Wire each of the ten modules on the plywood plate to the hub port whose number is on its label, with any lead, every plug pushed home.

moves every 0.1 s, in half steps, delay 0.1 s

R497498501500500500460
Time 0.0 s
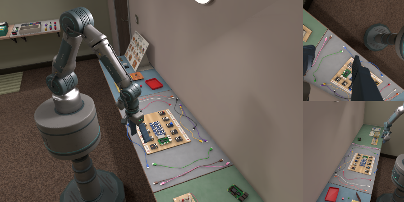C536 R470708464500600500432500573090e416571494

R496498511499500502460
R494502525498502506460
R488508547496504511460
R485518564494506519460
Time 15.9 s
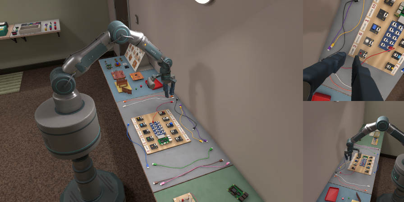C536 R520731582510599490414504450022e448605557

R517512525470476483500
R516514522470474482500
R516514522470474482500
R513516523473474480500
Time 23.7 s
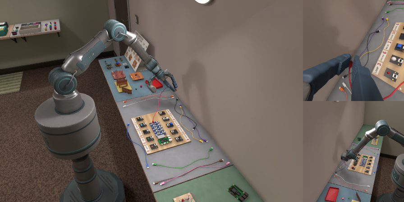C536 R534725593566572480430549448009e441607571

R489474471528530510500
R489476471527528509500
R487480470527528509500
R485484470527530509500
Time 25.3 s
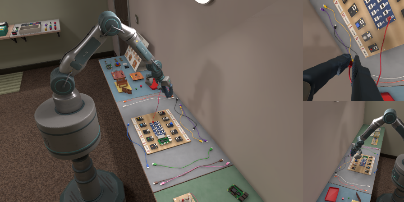C536 R520723569537593505419530551009e439589546

R475526475523524506500
R479524482520520504500
R482522485515516505500
R482522484515516505500
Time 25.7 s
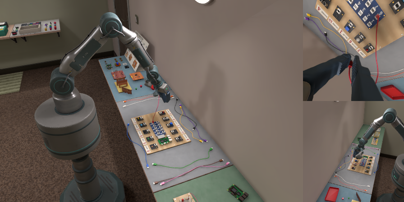C536 R516729564535593514428517567009e442590541

R482524484513514504500
R482526484513514504500
R485528489514512503500
R483532488514514503500
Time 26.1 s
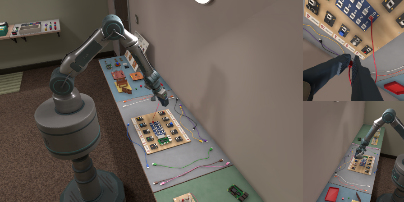C536 R514734561533593519434508575009e444592538

R484544486516516503500
R482556485517518506500
R485564487515516505500
R490558492510510501500
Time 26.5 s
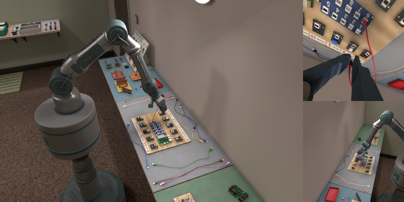C536 R511744558532591525443497582009e450598535

R495546496
R494532498
R496516499
hold
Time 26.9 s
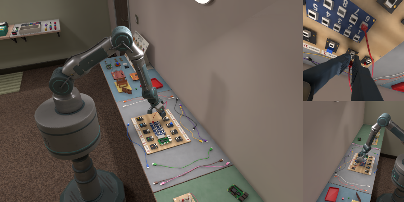C536 R510753557533591527445495584009e455605534

hold
hold
hold
hold
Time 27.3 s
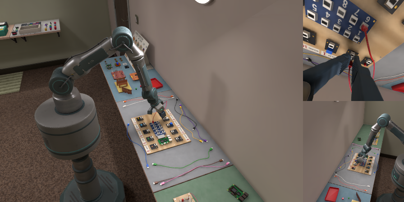C536 R510753557533591527445495584009e456606534

R495498503
R494498504
hold
hold
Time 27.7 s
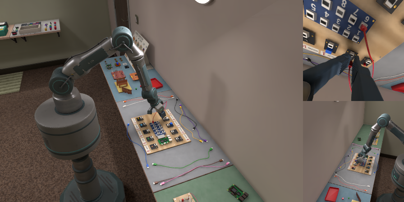C536 R510753558533591527445495584009e455606534

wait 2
R498508499502502501500
R498516499
R496520499502502501500
R496514501
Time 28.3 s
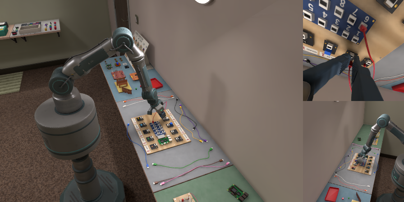C536 R510755558533590527446494584009e456608534

R496512501
R497508501
R498506499
hold
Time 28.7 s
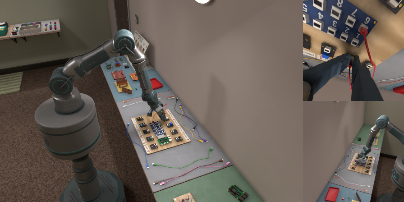C536 R510758558533590528446494584009e458610534

R497502501
R499504504500500500495
R499508504
R499512502
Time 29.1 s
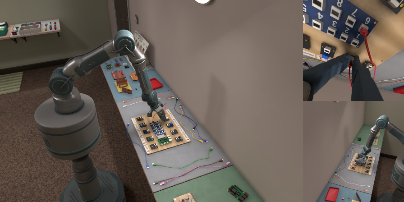C536 R510759558533590528446494584009e458611534

R501518503504500501500
R502522501507502504500
R500526500
R500528500
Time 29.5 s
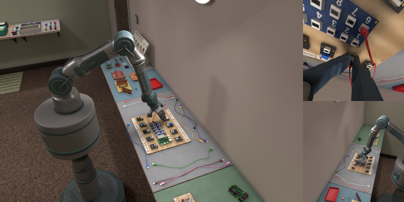C536 R510759558533589531446491584008e459612533

hold
R500528500
hold
hold
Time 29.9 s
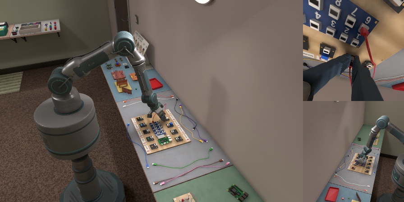C536 R510759558534589532446491584007e459612533

R498516499495500503506
R496506501491500501500
R496500501
R496496501495500503500
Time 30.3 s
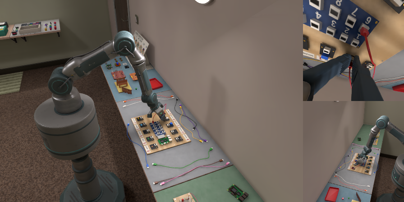C536 R510759558534589529446493584008e459612534

R496486499
R496476499
R496470499
R496474501
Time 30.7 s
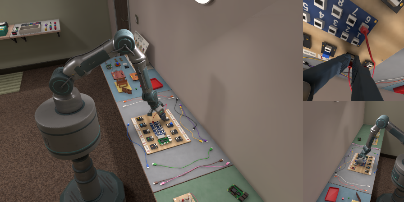C536 R510757558533590527447494584009e457609534

R496482501
R496488501
hold
hold
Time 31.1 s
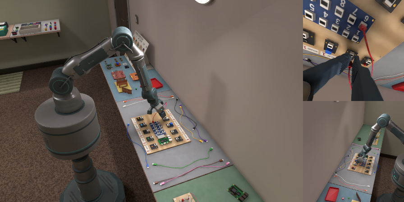C536 R510753558533590527446494584009e456606534

hold
hold
hold
hold
R487506496496500505500
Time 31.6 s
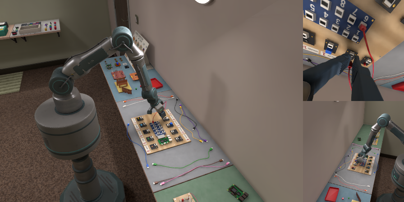C536 R510753558533590527447494584009e455606534

R477516492493500508500
R479520493494500506500
R484520497497500503500
R494512500
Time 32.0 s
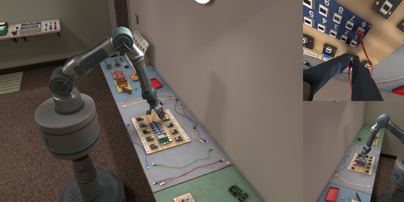C536 R507756557529592524447495584009e456607535

R501506503
R509500505
R513498506
R516496508
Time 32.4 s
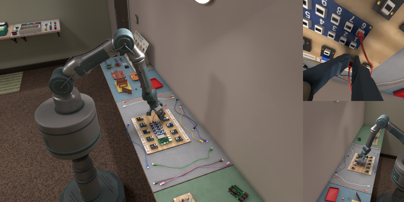C536 R508758557529593524447494584009e457609535

R515496505
R509498503
R502498501
R490498499
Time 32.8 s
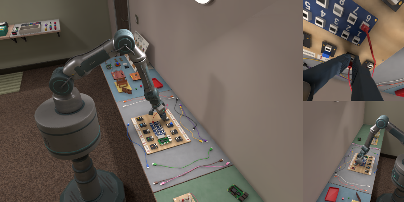C536 R511758558529593524447494584009e458610536

R484496497
R486498497
hold
R496502499
